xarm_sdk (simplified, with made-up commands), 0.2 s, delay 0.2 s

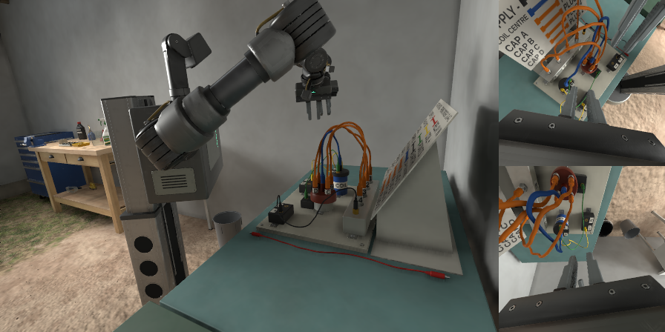R 485 76 1145, 11 48 -87, -98 21 -1, 18. L 551 189 1146, -4 -49 -87, -100 6 1, 18. Base. Camera 289 -859 1237, -5 96 -26, 100 2 -9
right.set_servo_cartesian([485.2, 76.3, 1145.2, -179.0, 29.5, -101.4])
right.set_gripper_position(141)
left.set_servo_cartesian([551.3, 189.2, 1145.5, 179.4, -29.7, -93.4])
left.set_gripper_position(141)
base.move(0.0, 0.0, 0.0)

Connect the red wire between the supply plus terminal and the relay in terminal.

right.set_servo_cartesian([513.0, -13.6, 1165.0, -179.8, 18.8, -88.5])
left.set_servo_cartesian([497.5, 160.7, 1165.3, 179.8, -19.5, -85.6])
